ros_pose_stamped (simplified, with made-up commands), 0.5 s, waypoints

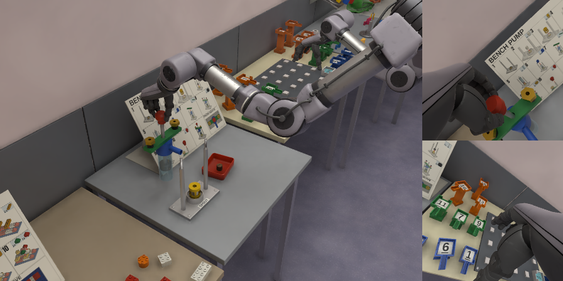R 581 -229 272, 0 0 -100, 100 0 0, 96, tips 15 -12 123, 26 105 124, 5 106 125, -16 106 122, -40 102 103. L 617 479 303, 0 0 -100, -100 -5 0, 29, tips 15 -25 124, 22 -69 125, 5 -69 126, -12 -43 56, -28 -40 50. Base. Camera -270 1100 966, 60 -56 -58, -68 -73 1
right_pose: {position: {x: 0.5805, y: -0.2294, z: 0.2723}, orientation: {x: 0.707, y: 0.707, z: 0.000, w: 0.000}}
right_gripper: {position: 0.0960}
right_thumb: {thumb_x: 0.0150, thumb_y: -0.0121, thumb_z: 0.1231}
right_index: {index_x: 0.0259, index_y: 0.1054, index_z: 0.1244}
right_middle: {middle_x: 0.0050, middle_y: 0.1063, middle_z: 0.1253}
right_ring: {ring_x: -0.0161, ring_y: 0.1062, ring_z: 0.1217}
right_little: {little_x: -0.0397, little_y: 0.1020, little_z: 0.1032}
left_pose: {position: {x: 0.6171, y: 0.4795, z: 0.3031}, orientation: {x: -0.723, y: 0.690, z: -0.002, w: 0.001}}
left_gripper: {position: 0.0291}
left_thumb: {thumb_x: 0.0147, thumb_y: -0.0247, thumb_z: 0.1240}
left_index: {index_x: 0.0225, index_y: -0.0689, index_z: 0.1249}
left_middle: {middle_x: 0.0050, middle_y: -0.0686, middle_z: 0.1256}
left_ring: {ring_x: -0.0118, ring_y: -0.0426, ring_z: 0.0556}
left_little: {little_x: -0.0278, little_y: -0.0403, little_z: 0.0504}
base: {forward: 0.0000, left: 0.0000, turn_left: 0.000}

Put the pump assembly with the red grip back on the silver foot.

right_pose: {position: {x: 0.5807, y: -0.2290, z: 0.2723}, orientation: {x: 0.707, y: 0.707, z: 0.000, w: 0.001}}
right_thumb: {thumb_x: 0.0150, thumb_y: -0.0120, thumb_z: 0.1231}
left_pose: {position: {x: 0.4995, y: 0.4510, z: 0.3312}, orientation: {x: -0.715, y: 0.699, z: 0.000, w: 0.003}}
left_gripper: {position: 0.0142}
left_thumb: {thumb_x: 0.0196, thumb_y: -0.0641, thumb_z: 0.1079}
left_index: {index_x: 0.0209, index_y: -0.0503, index_z: 0.1188}
left_middle: {middle_x: 0.0050, middle_y: -0.0470, middle_z: 0.1163}
left_ring: {ring_x: -0.0116, ring_y: -0.0427, ring_z: 0.0556}
left_little: {little_x: -0.0276, little_y: -0.0404, little_z: 0.0503}
base: {forward: 0.0002, left: 0.0001, turn_left: 0.000}
